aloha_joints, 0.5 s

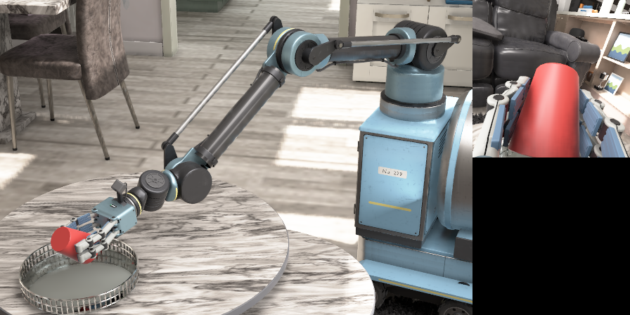R joints -63 83 127 61 17 117, 727 1073 606, 20 97 -12, 98 -20 0, 63. Camera -221 2156 1459, 41 -81 -42, -90 -44 -1
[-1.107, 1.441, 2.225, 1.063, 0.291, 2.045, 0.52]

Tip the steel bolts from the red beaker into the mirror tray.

[-1.103, 1.449, 2.282, 1.055, 0.298, 2.052, 0.51]
